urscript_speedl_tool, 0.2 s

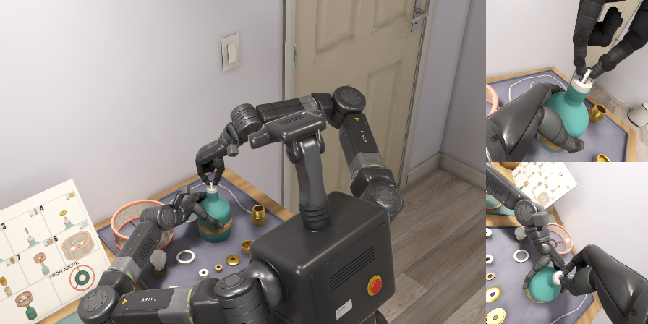R -122 960 1252, 0 100 -1, -99 1 17, 0, tips 13 38 124, 16 56 125, 7 44 64, -10 41 58, -21 41 52. L -112 1076 1253, 81 57 15, 18 1 -98, 96, tips 16 9 122, 21 -105 124, 4 -99 126, -12 -100 122, -28 -99 105. Base. Camera 1910, -2 58 81, 100 3 0

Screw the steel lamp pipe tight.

speedl(in_tool([-0.001, -0.004, 0.006, 0.04, 0.03, 1.93]), a=5) # right
rq_move(255) # right
set_thumb([0.000, 0.000, 0.000]) # right
set_index([0.000, 0.000, 0.000]) # right
set_middle([0.000, 0.005, -0.004]) # right
set_ring([-0.005, 0.004, -0.004]) # right
set_little([-0.002, 0.006, -0.007]) # right
speedl(in_tool([0.000, 0.000, 0.000, 0.00, 0.00, 0.00]), a=5) # left
rq_move(39) # left
set_thumb([0.000, 0.000, 0.000]) # left
set_index([0.000, 0.000, 0.000]) # left
set_middle([0.000, 0.000, 0.000]) # left
set_ring([0.000, 0.000, 0.000]) # left
set_little([0.000, 0.000, 0.000]) # left
set_base([0.000, 0.000, 0.00])
